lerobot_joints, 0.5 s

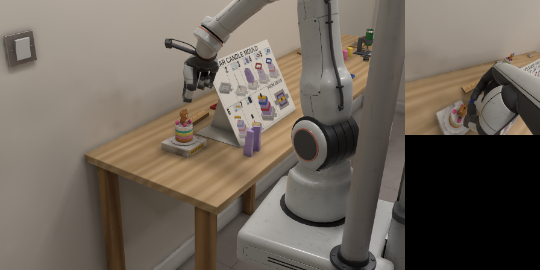R joints 28 8 118 -38 23 58, 585 -284 173, 19 11 -98, 49 -87 0, 0, tips 25 51 154, 26 80 156, 9 63 94, -14 59 84, -31 58 76. Torso joints 494. Base. Camera -162 971 744, 43 -79 -43, -88 -48 0
{"j1.pos": 27.6, "j2.pos": 7.5, "j3.pos": 117.9, "j4.pos": -38.1, "j5.pos": 22.8, "j6.pos": 58.4, "grip.pos": 0, "thumb_x.pos": 24.6, "thumb_y.pos": 51.0, "thumb_z.pos": 154.4, "index_x.pos": 25.9, "index_y.pos": 79.9, "index_z.pos": 156.1, "middle_x.pos": 9.2, "middle_y.pos": 62.8, "middle_z.pos": 94.3, "ring_x.pos": -14.4, "ring_y.pos": 59.0, "ring_z.pos": 84.2, "little_x.pos": -30.5, "little_y.pos": 57.6, "little_z.pos": 76.2, "t1.pos": 494.0, "forward.pos": 0.0, "left.pos": 0.0, "turn_left.pos": 0.0}

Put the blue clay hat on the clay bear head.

{"j1.pos": 28.0, "j2.pos": 7.6, "j3.pos": 119.1, "j4.pos": -38.2, "j5.pos": 21.3, "j6.pos": 59.4, "grip.pos": 0, "thumb_x.pos": 25.1, "thumb_y.pos": 53.2, "thumb_z.pos": 153.7, "index_x.pos": 25.9, "index_y.pos": 77.9, "index_z.pos": 156.1, "middle_x.pos": 9.2, "middle_y.pos": 62.9, "middle_z.pos": 94.3, "ring_x.pos": -13.9, "ring_y.pos": 58.9, "ring_z.pos": 84.6, "little_x.pos": -29.8, "little_y.pos": 57.5, "little_z.pos": 76.2, "t1.pos": 494.0, "forward.pos": 0.0, "left.pos": 0.1, "turn_left.pos": 0.0}
